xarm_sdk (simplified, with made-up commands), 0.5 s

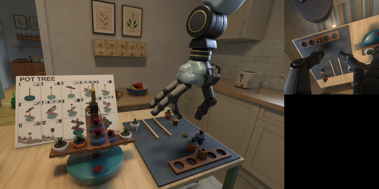R 537 -13 203, 1 3 -100, 54 84 3, 44, tips 0 -34 175, 30 124 157, 0 33 178, -30 124 157. Camera 285 389 399, 75 -59 -29, -60 -80 5
arm.set_servo_cartesian([537.0, -13.3, 203.3, 178.3, -0.6, 147.3])
arm.set_gripper_position(246)
arm.move_thumb(0.0, -34.4, 175.4)
arm.move_index(30.3, 124.4, 156.9)
arm.move_middle(0.0, 32.9, 178.3)
arm.move_ring(-30.3, 124.3, 157.0)

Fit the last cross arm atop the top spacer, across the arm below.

arm.set_servo_cartesian([497.1, -74.6, 132.3, 178.5, -0.1, 165.1])
arm.set_gripper_position(245)
arm.move_thumb(0.0, -34.6, 175.4)
arm.move_index(30.3, 124.7, 156.7)
arm.move_middle(0.0, 32.8, 178.4)
arm.move_ring(-30.3, 124.4, 156.9)
